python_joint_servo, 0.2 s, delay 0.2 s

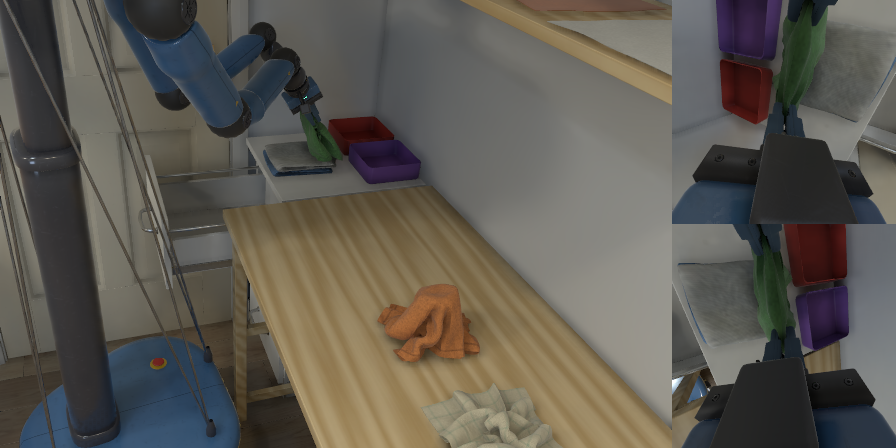R joints -45 34 67 -13 -69 -41, 584 229 954, 52 23 -83, 86 -10 51, 8. L joints 23 17 97 22 -90 -118, 598 346 954, 48 -20 -85, -85 10 -51, 7. Torso joints 727. Base. Camera -160 -1316 1665, 41 75 -52, 90 -44 7
right.servo_j([-0.791, 0.597, 1.173, -0.221, -1.212, -0.724])
right.gripper.move(0.008)
left.servo_j([0.403, 0.289, 1.685, 0.380, -1.568, -2.055])
left.gripper.move(0.007)
torso.move(0.727)
base.move(0.000, 0.000, 0.000)

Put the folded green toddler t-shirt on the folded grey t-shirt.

right.servo_j([-0.815, 0.561, 1.196, -0.252, -1.191, -0.695])
right.gripper.move(0.005)
left.servo_j([0.424, 0.242, 1.712, 0.399, -1.538, -2.083])
left.gripper.move(0.006)
